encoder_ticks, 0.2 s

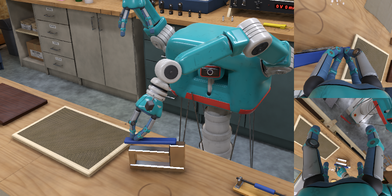R joints 154 52 -110 76 146 -105 -41, 389 -154 339, 0 0 -100, 0 100 0, 126, tips 0 -73 123, 72 0 123, 0 72 123, -72 0 123. L joints 128 28 -126 61 -50 40 27, 687 62 121, 57 -19 -80, 76 -24 60, 0, tips 0 8 124, 7 0 124, 0 -5 123, -10 0 125. Torso joints 320. Camera 1341 632 696, -69 -55 -46, -60 80 -5
3805,2642,797,2913,3714,857,1583,126,0,-73,123,72,0,123,0,72,123,-72,0,123,3506,2371,614,2740,1477,2505,2361,0,0,8,124,7,0,124,0,-5,123,-10,0,125,320

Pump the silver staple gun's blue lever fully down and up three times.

3805,2640,797,2909,3714,856,1582,126,0,-73,123,72,0,123,0,72,123,-72,0,123,3515,2378,641,2701,1495,2567,2325,5,0,7,123,6,0,122,0,-7,123,-7,0,123,320
